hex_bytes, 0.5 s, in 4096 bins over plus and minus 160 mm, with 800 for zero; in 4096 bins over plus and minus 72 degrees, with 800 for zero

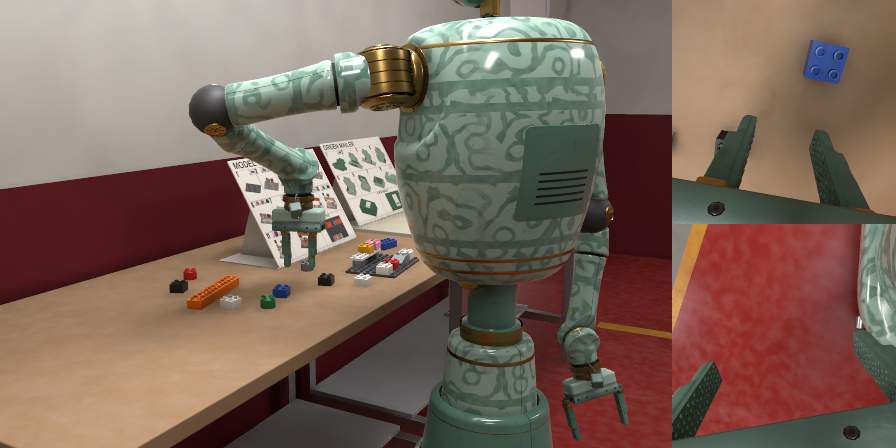R 601 763 1484, 24 96 -16, -96 21 -19, 110. L -84 378 1513, 0 100 0, -97 0 25, 45. Base. Camera 1301, 0 19 98, 100 1 0

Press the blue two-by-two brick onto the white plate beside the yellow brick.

800800800800800800000A7F8FB83C8068037CB962800800800
